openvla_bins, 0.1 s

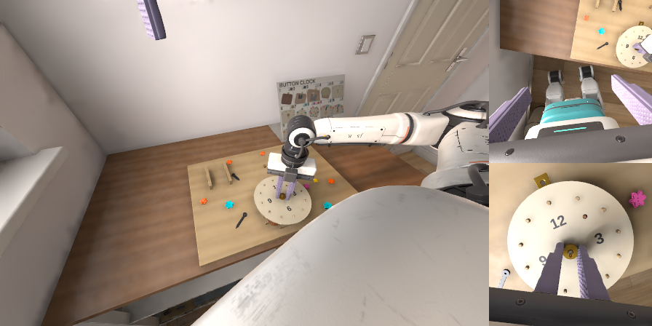R 133 111 568, 0 72 70, 98 15 -16, 22. L -139 -98 117, 0 72 70, 80 -42 43, 128. Base. Camera 542, 0 -72 -70

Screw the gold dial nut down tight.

128 128 128 128 128 128 66 128 128 128 128 128 128 255 128 128 128
